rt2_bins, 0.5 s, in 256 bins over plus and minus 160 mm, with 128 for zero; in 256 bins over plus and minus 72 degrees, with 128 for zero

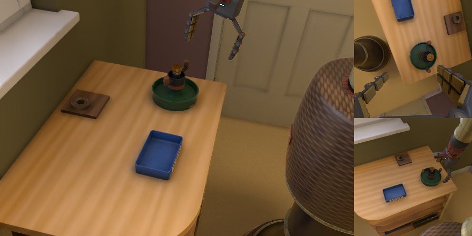R 477 -190 914, 17 6 -98, 96 -25 15, 132. Base. Camera 349 854 1479, 15 -76 -63, -97 -25 7

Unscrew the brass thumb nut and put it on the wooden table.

0 160 134 128 114 113 124 0 128 128 128
